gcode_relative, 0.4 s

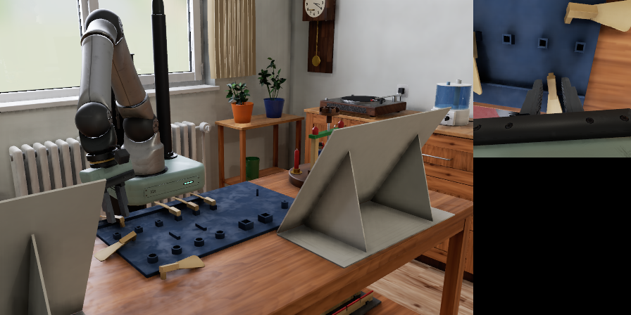R 477 -293 38, 13 11 -99, 19 -98 -8, 27. Base. Camera 1387 -678 431, -75 61 -26, 63 77 -1

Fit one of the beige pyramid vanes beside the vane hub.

G91 G1 X0.4 Y-0.5 Z-1.7 A-0.4 B-0.2 C0.0 S0.3
